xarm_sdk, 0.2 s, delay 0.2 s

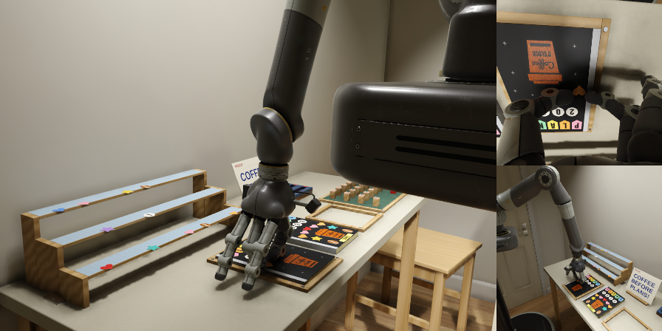R 497 -163 18, 1 5 -100, -16 98 5, 18, tips 0 -22 157, 30 112 167, 0 19 160, -30 112 166. Base. Camera -62 492 399, 67 -71 -21, -73 -69 2
arm.set_servo_cartesian([496.6, -162.8, 18.2, 177.1, 1.4, -170.6])
arm.set_gripper_position(100)
arm.move_thumb(0.0, -21.8, 157.4)
arm.move_index(30.3, 112.0, 166.6)
arm.move_middle(0.0, 19.4, 160.5)
arm.move_ring(-30.3, 112.0, 166.2)
base.move(0.0, 0.0, 0.0)

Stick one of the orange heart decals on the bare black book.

arm.set_servo_cartesian([496.7, -162.9, 19.6, 177.1, 1.4, -170.6])
arm.set_gripper_position(138)
arm.move_thumb(0.0, -26.2, 157.3)
arm.move_index(30.3, 112.1, 166.6)
arm.move_middle(0.0, 21.5, 160.5)
arm.move_ring(-30.3, 111.3, 166.8)
base.move(0.1, 0.0, 0.0)
